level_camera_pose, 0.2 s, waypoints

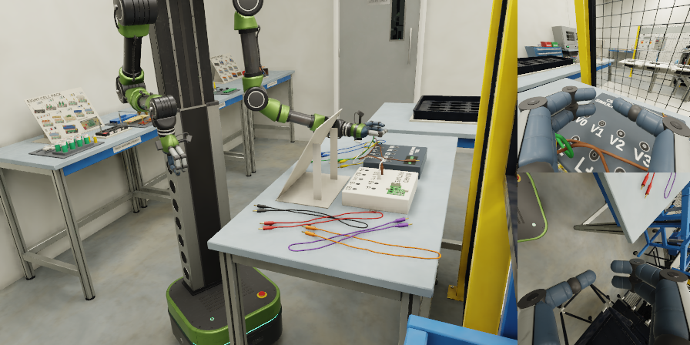R -308 499 1319, 30 84 -45, 46 -55 -70, 18, tips 0 -19 130, 12 17 131, -12 17 131. L 502 491 1672, 100 4 9, 8 6 -99, 20, tips 0 20 129, 12 -18 131, -12 -17 131. Base. Camera 1505, -3 36 93, 100 7 0
R423625580530584455546445430018t500500500i500500500m500500500 L626623668600504509508506401020t500500500i500500500m500500500 B500500500

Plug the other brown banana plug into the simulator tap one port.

R423625580530584455546445430019 L625622668600504509508506401020t500499500
